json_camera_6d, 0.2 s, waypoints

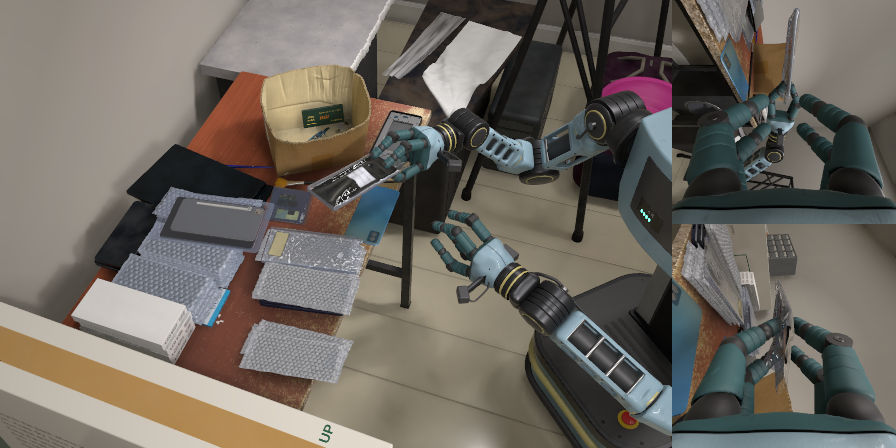R 89 -115 1407, -81 35 -47, 6 -74 -67, 3, tips 19 -7 131, 19 12 133, -19 11 133, -19 -8 131. L 193 12 1302, -66 -56 51, -5 -65 -76, 30, tips 19 23 131, 19 -23 131, -19 -23 131, -19 23 131. Camera 1127, -5 -65 -76
{"right": {"position": [0.089, -0.115, 1.407], "rotation": [0.586, 0.568, -0.578, 0.064, -0.743, -0.666], "gripper": 0.003, "thumb": [0.019, -0.007, 0.131], "index": [0.019, 0.012, 0.133], "middle": [-0.019, 0.011, 0.133], "ring": [-0.019, -0.008, 0.131]}, "left": {"position": [0.193, 0.012, 1.302], "rotation": [-0.753, 0.524, -0.398, -0.046, -0.645, -0.762], "gripper": 0.030, "thumb": [0.019, 0.023, 0.131], "index": [0.019, -0.023, 0.131], "middle": [-0.019, -0.023, 0.131], "ring": [-0.019, 0.023, 0.131]}}

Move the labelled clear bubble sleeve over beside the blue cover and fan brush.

{"right": {"position": [0.118, -0.117, 1.408], "rotation": [0.723, 0.471, -0.506, 0.036, -0.756, -0.653], "gripper": 0.000, "thumb": [0.019, 0.006, 0.125], "index": [0.019, -0.012, 0.120], "middle": [-0.019, -0.013, 0.120], "ring": [-0.019, 0.013, 0.120]}, "left": {"position": [0.192, 0.012, 1.302], "rotation": [-0.752, 0.524, -0.399, -0.046, -0.646, -0.762], "gripper": 0.030, "thumb": [0.019, 0.023, 0.131], "index": [0.019, -0.024, 0.130], "middle": [-0.019, -0.024, 0.130], "ring": [-0.019, 0.024, 0.130]}}
